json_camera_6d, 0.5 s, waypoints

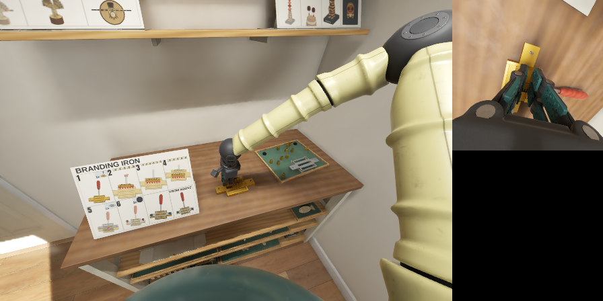R 6 146 735, -5 65 76, -30 -74 61, 12. Base. Camera 663, 0 -77 -64
{"arm": {"position": [0.006, 0.146, 0.735], "rotation": [-0.952, 0.200, -0.230, -0.301, -0.737, 0.606], "gripper": 0.012}, "base": [0.000, 0.000, 0.000]}

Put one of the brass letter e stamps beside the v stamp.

{"arm": {"position": [0.006, 0.152, 0.740], "rotation": [-0.954, 0.196, -0.226, -0.296, -0.737, 0.608], "gripper": 0.000}, "base": [0.000, 0.000, 0.000]}
